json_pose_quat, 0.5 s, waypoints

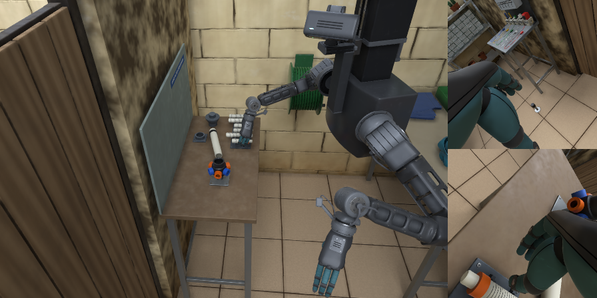R 345 -488 879, 20 -36 -91, 31 90 -29, 33, tips 15 23 124, 21 71 126, 4 71 125, -12 71 122. L 345 529 1163, 5 1 -100, -60 -80 -3, 96, tips 15 12 123, 21 -106 124, 4 -106 125, -13 -107 122. Base. Camera 679 1019 2054, -11 -77 -62, -98 18 -4
{"right": {"position": [0.345, -0.488, 0.879], "rotation": [0.127, 0.137, 0.968, -0.170], "gripper": 0.033, "thumb": [0.015, 0.023, 0.124], "index": [0.021, 0.071, 0.126], "middle": [0.004, 0.071, 0.125], "ring": [-0.012, 0.071, 0.122]}, "left": {"position": [0.345, 0.529, 1.163], "rotation": [0.010, -0.948, 0.317, -0.022], "gripper": 0.096, "thumb": [0.015, 0.012, 0.123], "index": [0.021, -0.106, 0.124], "middle": [0.004, -0.106, 0.125], "ring": [-0.013, -0.107, 0.122]}, "base": [0.000, 0.000, 0.000]}

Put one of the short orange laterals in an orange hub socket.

{"right": {"position": [0.341, -0.518, 0.885], "rotation": [0.153, 0.110, 0.963, -0.194], "thumb": [0.015, 0.023, 0.125], "index": [0.021, 0.070, 0.126]}, "left": {"rotation": [0.011, -0.948, 0.317, -0.022]}}
